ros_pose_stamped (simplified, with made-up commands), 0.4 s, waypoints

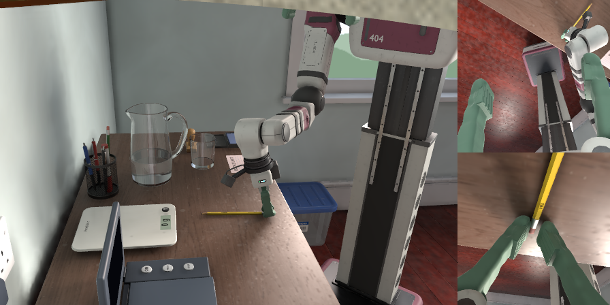R 417 -150 16, -16 19 -97, -76 -64 0, 11. L 525 -22 494, 0 0 -100, 0 -100 0, 100. Camera 1193 288 555, -74 -54 -40, -60 80 3
right_pose: {position: {x: 0.4172, y: -0.1503, z: 0.0155}, orientation: {x: -0.899, y: 0.418, z: 0.116, w: 0.053}}
right_gripper: {position: 0.0107}
left_pose: {position: {x: 0.5251, y: -0.0223, z: 0.4943}, orientation: {x: -1.000, y: 0.000, z: -0.001, w: 0.000}}
left_gripper: {position: 0.1000}

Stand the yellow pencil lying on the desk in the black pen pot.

right_pose: {position: {x: 0.4184, y: -0.1487, z: 0.0141}, orientation: {x: -0.899, y: 0.419, z: 0.119, w: 0.054}}
right_gripper: {position: 0.0066}
left_pose: {position: {x: 0.5267, y: -0.0217, z: 0.4936}, orientation: {x: -1.000, y: 0.000, z: -0.001, w: 0.000}}
